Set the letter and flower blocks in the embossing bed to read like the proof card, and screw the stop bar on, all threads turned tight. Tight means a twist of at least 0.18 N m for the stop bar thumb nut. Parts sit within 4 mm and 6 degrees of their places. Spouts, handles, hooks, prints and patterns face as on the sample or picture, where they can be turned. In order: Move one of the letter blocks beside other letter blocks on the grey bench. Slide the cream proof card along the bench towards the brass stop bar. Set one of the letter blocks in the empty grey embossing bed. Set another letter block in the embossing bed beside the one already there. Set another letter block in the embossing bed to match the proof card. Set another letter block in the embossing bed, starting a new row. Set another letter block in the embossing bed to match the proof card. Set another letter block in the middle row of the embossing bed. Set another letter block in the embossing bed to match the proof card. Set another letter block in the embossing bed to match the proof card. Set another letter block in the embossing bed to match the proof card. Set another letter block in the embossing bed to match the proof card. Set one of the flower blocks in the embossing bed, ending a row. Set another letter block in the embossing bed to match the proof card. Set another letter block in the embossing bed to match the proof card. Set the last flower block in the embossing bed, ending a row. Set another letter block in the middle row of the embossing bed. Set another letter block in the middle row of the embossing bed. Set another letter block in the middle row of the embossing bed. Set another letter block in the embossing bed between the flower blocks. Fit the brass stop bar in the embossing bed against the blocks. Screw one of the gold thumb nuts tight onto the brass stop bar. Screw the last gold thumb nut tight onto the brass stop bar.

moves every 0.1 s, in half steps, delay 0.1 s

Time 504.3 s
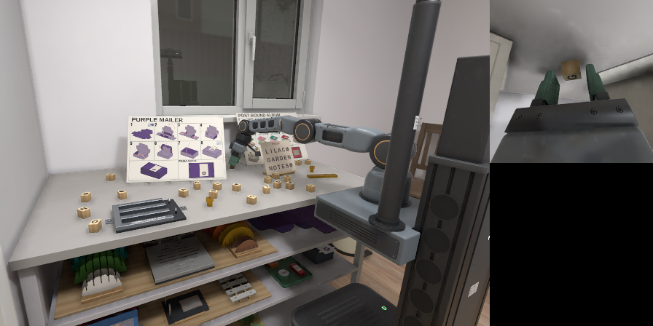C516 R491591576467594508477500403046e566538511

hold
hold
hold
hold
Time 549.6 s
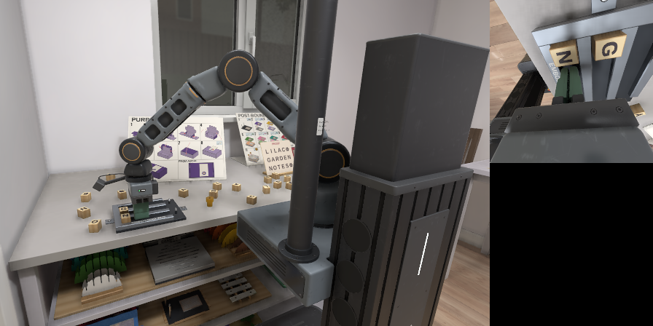C516 R429592424500600500454500589001e497491422

R494500495
R492500494
R491500496
R491500496
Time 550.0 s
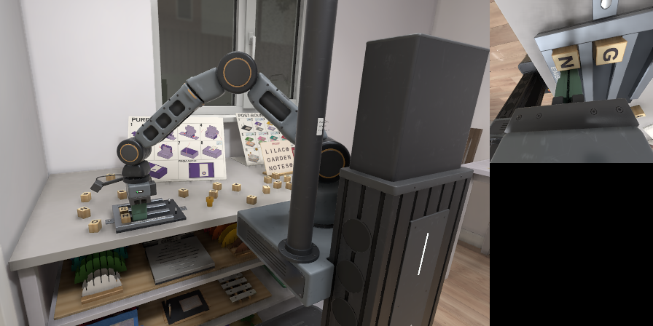C516 R428593423500600500454500589001e496492421

R493500497
hold
hold
R502498501
R504498502500498500500
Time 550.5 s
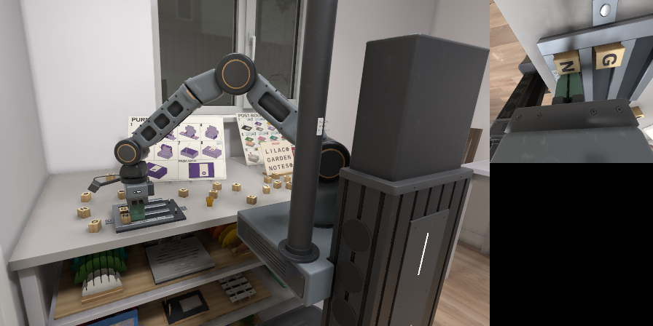C516 R427593422500600500454500589001e495493421

hold
hold
hold
R500488500
R502474501
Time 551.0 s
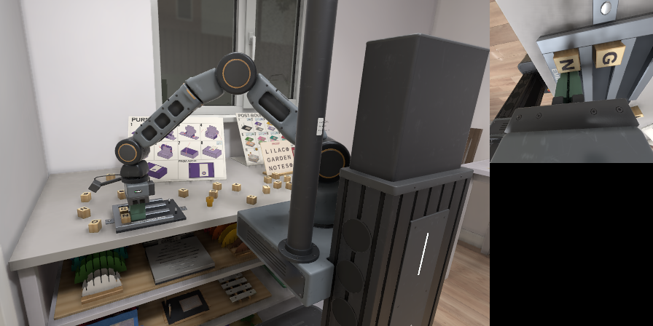C516 R427592422500600500453500588001e495492421

R503458504500502500500
R505454507501508498500
R516466517501518498500
R528482529500530500500
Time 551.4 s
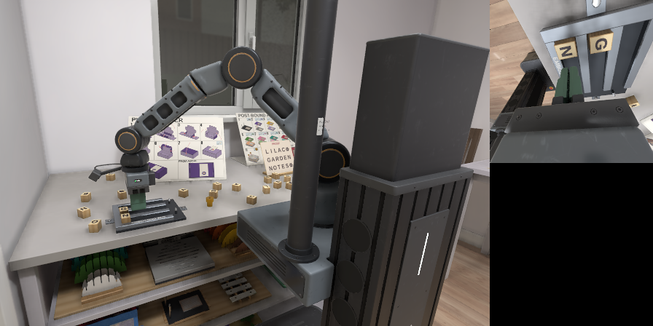C516 R428585423500600500455500589001e498489421

R544494548500546500500
R557498561500562500500
R568500571500572500500
R572498577500578500500
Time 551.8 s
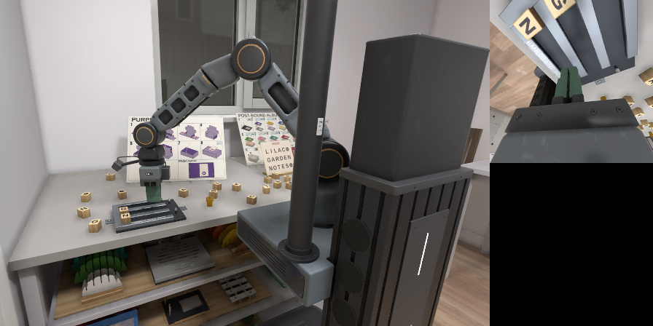C516 R438583434500600500491500600001e505484425

R574498580501580498500
R574500578501578498500
R574500578501578498500
R574500578500578500540
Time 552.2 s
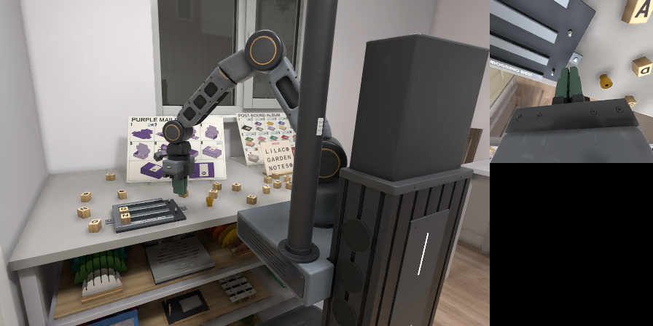C516 R454583450500600500547500588001e514478431

R575500579500580500540
R575500579501580498540
R574500578501580498540
R573500579501580498535
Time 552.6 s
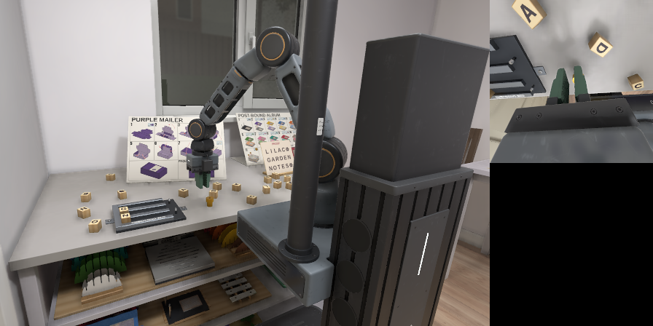C516 R469583467500600499588500548017e522474437

R574500580501580498500
R574500580501578498500
R571502574500574500500
R563504568500568500500
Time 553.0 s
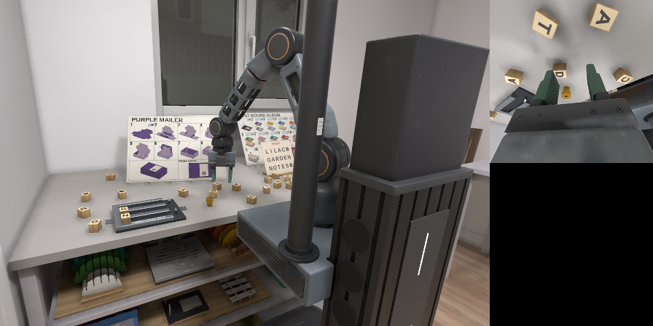C516 R485583483500600499600500492048e529473442

R549510555501554498500
R536514540501540498500
R520516523501524498500
R510516511500512500500
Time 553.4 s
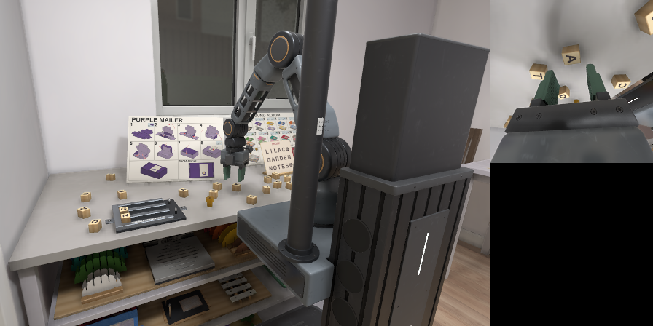C516 R494585492500600499591500459048e532474448

R502514505
R502510501
hold
R500502500
